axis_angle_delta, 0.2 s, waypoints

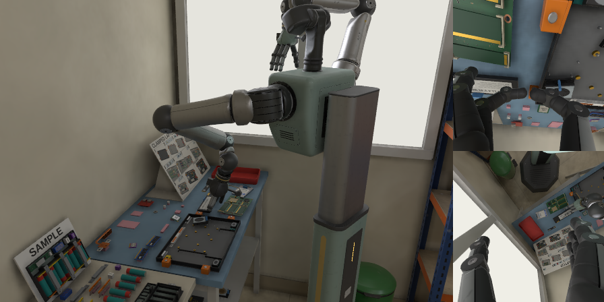R 291 -179 604, 0 0 -100, 0 100 0, 126, tips 0 -75 145, 23 74 147, 0 74 147, -23 74 147. L 364 203 41, 29 15 -94, -51 86 -2, 3, tips 0 11 129, 23 -84 141, 0 -10 130, -23 -100 132. Base. Camera -660 1138 790, 66 -67 -34, -71 -71 0

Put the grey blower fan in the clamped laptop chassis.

right position: 0.2 -0.2 -0.1; rotation: 0.32 0.94 -0.07 0.1
left position: 3.3 -4.0 0.8; rotation: -0.51 0.86 0.00 3.7; gripper: 1.2; thumb: 0.0 0.5 0.0; index: 0.0 -0.9 -0.5; middle: 0.0 -0.6 0.1; ring: 0.0 -0.2 -0.2
base: 0.0 0.0 0.0
